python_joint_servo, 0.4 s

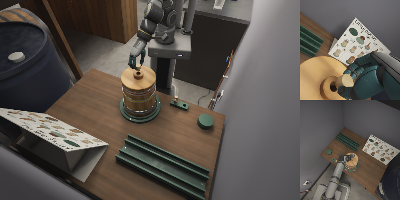R joints 39 16 39 96 138 -46 -124, 547 -95 1085, 0 0 -100, 80 -60 0, 21, tips 13 23 104, 20 56 105, 5 56 105. Torso joints 575. Base. Camera 1113 24 1557, -62 -7 -78, -13 99 2
arm.servo_j([0.684, 0.285, 0.677, 1.672, 2.402, -0.804, -2.161])
arm.gripper.move(0.021)
arm.move_thumb(0.013, 0.023, 0.104)
arm.move_index(0.020, 0.056, 0.105)
arm.move_middle(0.005, 0.056, 0.105)
torso.move(0.575)
base.move(0.000, 0.000, 0.000)

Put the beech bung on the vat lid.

arm.servo_j([0.666, 0.286, 0.664, 1.698, 2.358, -0.783, -2.118])
arm.gripper.move(0.006)
arm.move_thumb(0.014, 0.037, 0.100)
arm.move_index(0.019, 0.049, 0.103)
arm.move_middle(0.005, 0.049, 0.103)
